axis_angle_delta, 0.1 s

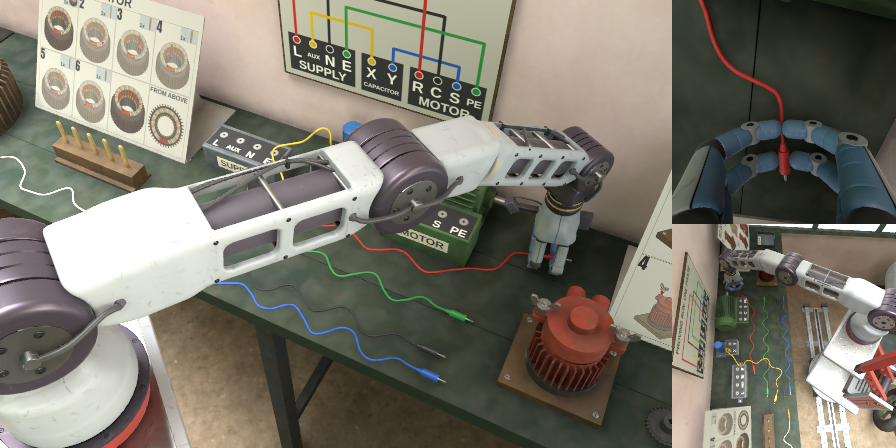R 966 72 -1, 0 0 -100, 65 76 0, 0, tips 19 -9 132, 18 6 132, -18 13 131, -18 -13 131. Base. Camera 344 -444 965, 25 60 -76, 91 -41 -2

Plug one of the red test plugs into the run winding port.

position: 0.0 0.0 -0.1; thumb: 0.0 0.7 -0.7; index: 0.0 -1.2 -0.9; middle: 0.0 -1.1 -0.7; ring: 0.0 1.1 -0.7
base: 0.0 0.0 0.0
